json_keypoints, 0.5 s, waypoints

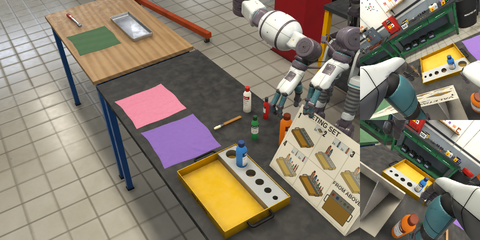R 723 135 212, 0 1 -100, 98 -18 0, 79, tips 21 8 153, 30 108 155, 5 108 155. L 757 289 334, -4 -1 -100, -100 1 4, 119, tips 22 14 152, 30 -130 154, 6 -130 154. Base. Camera 1908 892 1288, -49 -61 -63, -73 68 -9
{"right": {"points": [723.2, 134.3, 331.7, 674.8, 143.7, 211.6, 772.2, 126.3, 211.7], "thumb": [21.2, 8.3, 153.5], "index": [30.1, 107.7, 155.1], "middle": [5.4, 107.6, 154.7]}, "left": {"points": [761.6, 290.5, 454.1, 687.8, 289.1, 336.8, 826.7, 288.4, 331.7], "thumb": [21.5, 13.6, 151.9], "index": [29.9, -129.6, 153.6], "middle": [5.8, -130.1, 154.5]}, "base": [0.0, 0.0, 0.000]}

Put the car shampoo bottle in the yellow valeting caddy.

{"right": {"points": [721.8, 133.2, 271.3, 678.7, 143.3, 151.2, 766.2, 126.3, 151.4], "thumb": [21.2, 13.3, 153.5], "index": [30.1, 104.7, 155.1], "middle": [5.4, 100.8, 154.8]}, "left": {"points": [761.4, 290.5, 454.0, 687.5, 289.1, 336.6, 826.4, 288.3, 331.6]}}
